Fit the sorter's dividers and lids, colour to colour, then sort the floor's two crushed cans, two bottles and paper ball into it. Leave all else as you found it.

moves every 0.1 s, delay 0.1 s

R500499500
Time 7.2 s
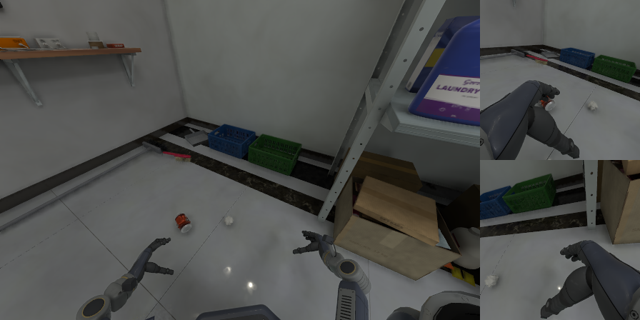C537 R567676338435565538562518576096t515488623i521606624m504606625r487607622l472604602e543637232 L431668321562566541538521410096t515512623i521394624m504394625r487393622l472396602e461636222 E494537

E506505
L500499500 E518516
E527524
E523521
hold
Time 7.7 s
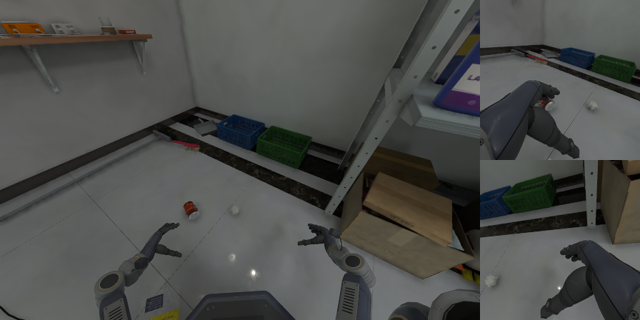C540 R575675333438565543568518571096t515488623i521606624m504606625r487607622l472604602e543635229 L438667327565566536531520407096t515512623i521394624m504394625r487393622l472396602e461635226 E498540

hold
hold
hold
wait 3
B507500502
B520501506
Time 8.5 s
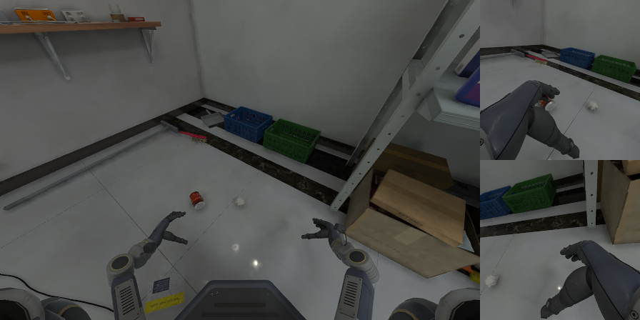C542 R578674331439565545570518569096t515488623i521606624m504606625r487607622l472604602e543635228 L441666329566566534528520406096t515512623i521394624m504394625r487393622l472396602e460634227 E500542

R500501500 B535502510
B547502513
B554502515
B556502516
B553502515
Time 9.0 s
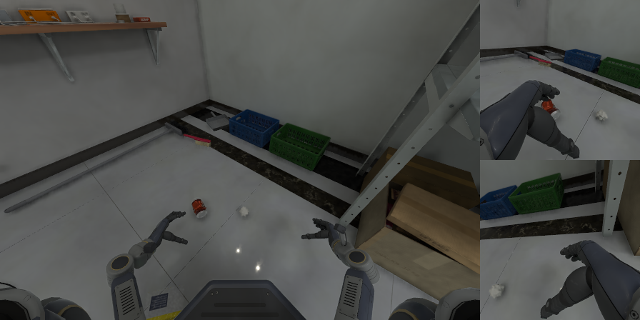C542 R578674331439565545570518569096t515488623i521606624m504606625r487607622l472604602e543635228 L441666329566566534528521406096t515512623i521394624m504394625r487393622l472396602e460634227 E500542

B547502513
L500499499 B536502510
B523501506
hold
hold
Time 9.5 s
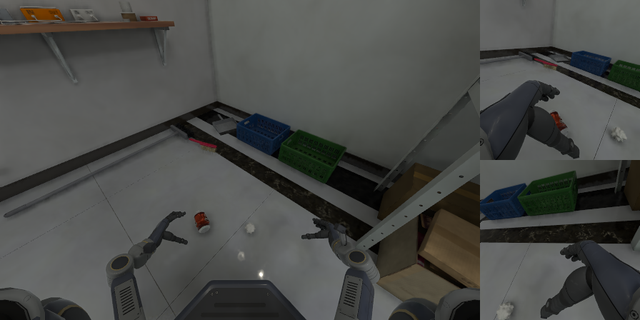C542 R578674330439566544570518569096t515488623i521606624m504606625r487607622l472604602e543635227 L441666328567566534528520406096t515512623i521394624m504394625r487393622l472396602e461634227 E500542

hold
hold
hold
hold
R499500500501499499500t500501500i500499500m500499500r500499500 L500499500
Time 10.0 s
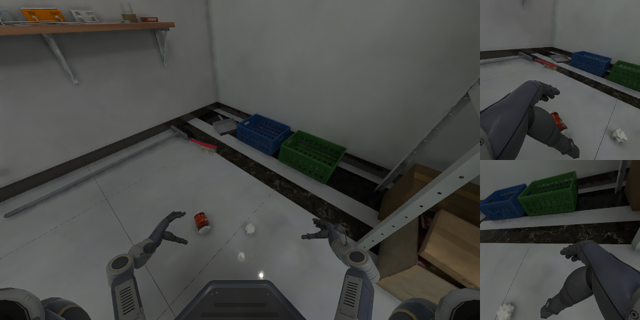C542 R578674331439565545570518569096t515488623i521606624m504606625r487607622l472604602e543635228 L441666329566566534528520406096t515512623i521394624m504394625r487393622l472396602e461634227 E500542

R493502502503494496500t500505501i500495501m500495500r500495500l500497502 L500494499501502503500
R487504503505489492500t500504501i500494501 L500489497503504507500
R484504504507486490500t500507501i500494501m500495500r500495500l500497502 L500487497504505508500
R483504504507486490500m500495500r500495500l500496502 L501487497503506508500
R484504505507486490500t500508501i500497500m500499500 L501486497503506509500
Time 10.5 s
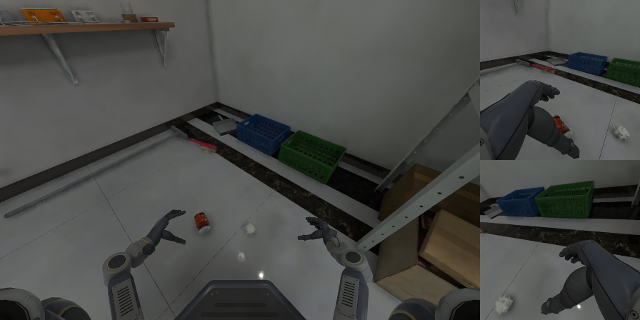C542 R572676332440569540558504581090t515494624i521599626m504601625r488601622l472601604e544635227 L441662328562571533520527406096t515512623i521394624m504394625r487393622l472396602e461634227 E500542

R484504505507486490500t500501500i500499500m500497500r500498500l500498501 L501486496504505508500
R484504504507486491500 L500487496504505508500
R483505504507486491500m500498500 L500487497503505508500
R483505504507486490500 L501487497503505508500
R483504504507486490500 L501487497503506508500
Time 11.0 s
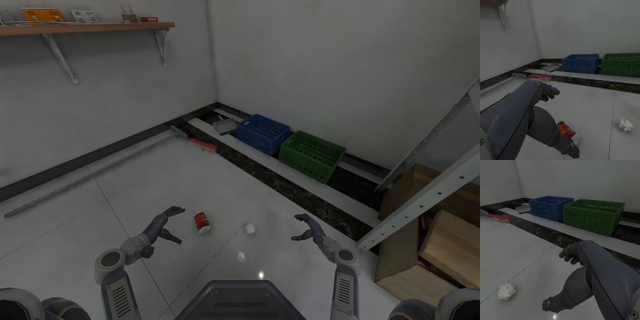C542 R563679335444576533533484593085t515497625i521597626m504597625r488598622l472599605e545635228 L441655326553579532505535406096t515512623i521394624m504394625r487393622l472396602e461634227 E500542

R483504504507486490500 L501487497503506508500
R484504504507486490500 L500487497504505508500
R484504504507486490500 L500487496504505508500
R483505504507486490500 L501487496503505508500
R483505504507486491500 L501487497503505508500
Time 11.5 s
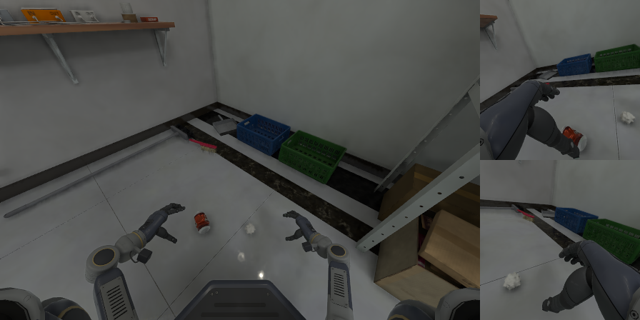C542 R554682337451582529502468595085t515497625i521597626m504597625r488598622l472599605e547636230 L441648324543584532490540409096t515512623i521394624m504394625r487393622l472396602e460634227 E500542

R483505504507486491500 L501487497503506508500
R484504504507486490500 L501487497504506508500
R484504504507486490500 L500487497504505508500
R483505504507486490500 L500487496503505508500
R483505504507486490500 L501487496503505508500
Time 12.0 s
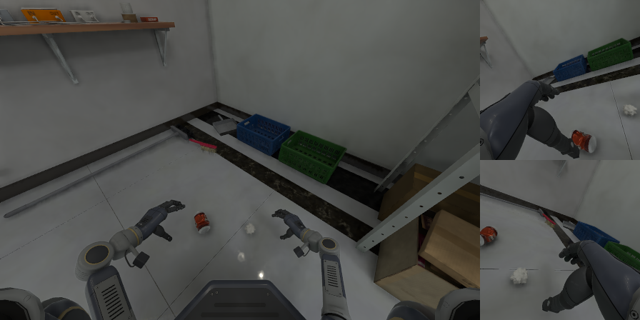C542 R545685339459587528470458586085t515497625i521597626m504597625r488598622l472599605e549636234 L441641323533588534474543414096t515512623i521394624m504394625r487393622l472396602e459635228 E500542

R483504504506487491500 L501487497503505508500
R483504503506487491500 L501487497503506508500
R483505503507486490500 L501487496504506508500
R484505503507486490500 L501488496504505508500
R484504504507486490500 L501488497503505508500
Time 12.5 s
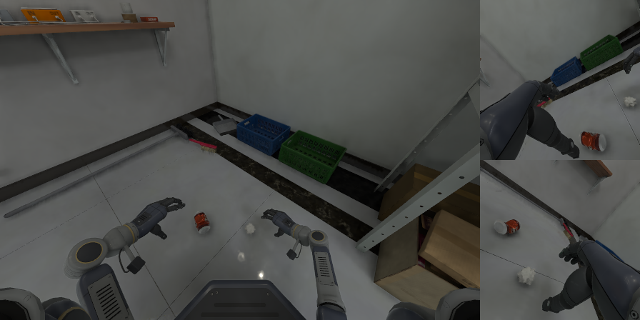C542 R536688341468590530441457568085t515497625i521597626m504597625r488598622l472599605e552637238 L441634321522590537458543420096t515512623i521394624m504394625r487393622l472396602e457635230 E500542

R483505504507486490500 L500487497503505508500
R483505504507486491500 L500487496503505508500
R483505503507486491500 L501488496503505508500
R484504503507486490500 L501488496503506508500
R483505503507486490500 L501487496504506508500
